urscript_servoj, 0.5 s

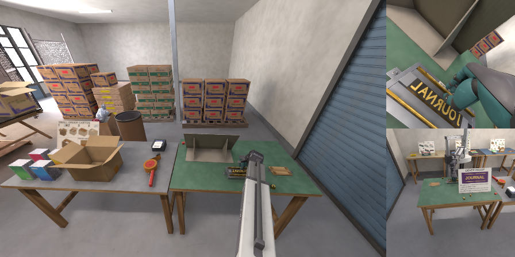R joints 40 86 113 18 -54 -33, 611 -392 38, -2 -1 -100, 97 -24 -2, 10, tips 16 35 122, 21 60 122, 4 59 123, -12 59 119, -28 57 107. Torso joints 582. Base. Camera 41 145 786, 83 -23 -51, -27 -96 0
servoj([0.6958, 1.5008, 0.113, 0.3156, -0.9446, -0.5753])
rq_move(228)
set_thumb([0.016, 0.035, 0.122])
set_index([0.021, 0.060, 0.122])
set_middle([0.004, 0.059, 0.123])
set_ring([-0.012, 0.059, 0.119])
set_little([-0.028, 0.057, 0.107])
set_torso([0.582])
set_base([0.000, 0.000, 0.0000])

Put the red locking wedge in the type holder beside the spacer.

servoj([0.6956, 1.5441, 0.111, 0.3064, -0.9859, -0.5590])
rq_move(219)
set_thumb([0.016, 0.033, 0.122])
set_index([0.021, 0.062, 0.122])
set_middle([0.004, 0.061, 0.123])
set_ring([-0.012, 0.061, 0.119])
set_little([-0.029, 0.065, 0.108])
set_base([0.000, 0.000, -0.0001])
